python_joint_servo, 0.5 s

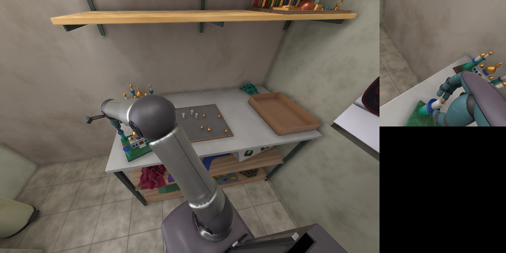R joints -25 34 -5 78 -11 31 24, 654 235 944, 1 4 -100, 99 12 1, 26, tips 15 26 124, 24 68 126, 7 67 125, -10 41 63, -22 40 57. Torso joints 578. Base. Camera 14 116 1466, 62 -34 -71, -47 -88 0
arm.servo_j([-0.444, 0.594, -0.079, 1.369, -0.187, 0.540, 0.416])
arm.gripper.move(0.026)
arm.move_thumb(0.015, 0.026, 0.124)
arm.move_index(0.024, 0.068, 0.126)
arm.move_middle(0.007, 0.067, 0.125)
arm.move_ring(-0.010, 0.041, 0.063)
arm.move_little(-0.022, 0.040, 0.057)
torso.move(0.578)
base.move(0.000, 0.000, 0.000)

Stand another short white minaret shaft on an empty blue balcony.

arm.servo_j([-0.403, 0.533, -0.051, 1.300, -0.159, 0.664, 0.354])
arm.move_thumb(0.016, 0.025, 0.124)
arm.move_index(0.024, 0.067, 0.126)
arm.move_ring(-0.010, 0.040, 0.065)
arm.move_little(-0.021, 0.040, 0.059)
